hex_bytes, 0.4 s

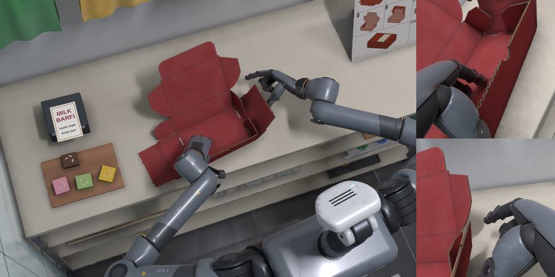R 263 1707 782, -73 62 -29, -31 8 95, 66, tips 18 -8 122, 29 105 123, 6 44 75, -13 40 67. L 98 1763 583, 6 100 -7, -17 -6 -98, 68, tips 17 10 121, 29 -106 123, 6 -44 75, -13 -40 67. Base. Camera 1779, 6 94 34, 100 -6 0

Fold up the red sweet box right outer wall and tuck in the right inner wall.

86C8BA939B3E88A8734FC8008008008008008008008008008008008007F87FB7F980080080077680080080080080F8028008008008008008007FF800803
